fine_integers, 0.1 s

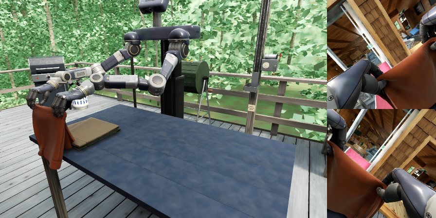R 786 -171 993, 49 15 -86, 82 26 51, 0, tips 20 45 122, 16 63 126, 4 58 125, -13 53 122, -27 55 110. L 760 22 995, 52 -7 -85, -86 -2 -52, 1, tips 16 -40 123, 21 -56 127, 3 -55 126, -12 -51 120, -28 -49 110. Base. Camera 1082 937 1302, -71 -62 -33, -65 76 -2
78625,-17060,99323,16300,22274,6022,22,2001,4489,12170,1598,6251,12609,417,5770,12472,-1288,5331,12190,-2726,5494,10961,76045,2224,99451,-19385,19395,-6110,50,1608,-4042,12333,2076,-5636,12651,327,-5549,12621,-1214,-5109,12017,-2791,-4858,10956,0,0,0

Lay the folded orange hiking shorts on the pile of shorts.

77231,-17241,99232,16361,22266,5997,0,1999,7202,10636,1974,3875,11662,485,4871,12012,-1277,5345,12154,-2719,5490,10962,74664,2588,99229,-19434,19350,-6013,0,2032,-7396,10473,1923,-3243,11535,448,-4354,11954,-1196,-5050,11962,-2779,-4902,10957,-1,-5,-2
